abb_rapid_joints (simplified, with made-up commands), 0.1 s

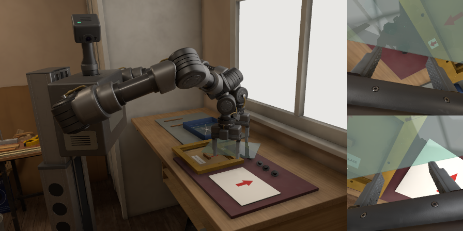R joints 111 -4 -125 78 -59 28 -75, 575 -37 80, 0 -1 -100, 92 -39 0, 80. L joints 105 4 -121 62 -71 26 35, 643 129 82, 1 2 -100, -92 39 0, 80. Torso joints 669. Base. Camera 437 -1080 556, -6 96 -28, 100 5 -5
T_ROB_R: MoveAbsJ [111.1,-3.6,-125.5,77.8,-58.7,27.9,-74.9], v10, fine, tool0;
T_ROB_R: g_MoveTo 80.3;
T_ROB_L: MoveAbsJ [104.9,3.9,-121.0,61.5,-70.7,26.2,35.3], v10, fine, tool0;
T_ROB_L: g_MoveTo 80.1;
Set_torso [668.9];
Set_base [0.0,0.0,0.0];

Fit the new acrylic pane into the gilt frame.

T_ROB_R: MoveAbsJ [111.5,-3.1,-124.6,79.0,-58.3,27.0,-73.8], v300, fine, tool0;
T_ROB_L: MoveAbsJ [105.2,4.5,-119.9,63.2,-70.6,26.0,36.3], v300, fine, tool0;
Set_base [35.2,0.0,0.0];
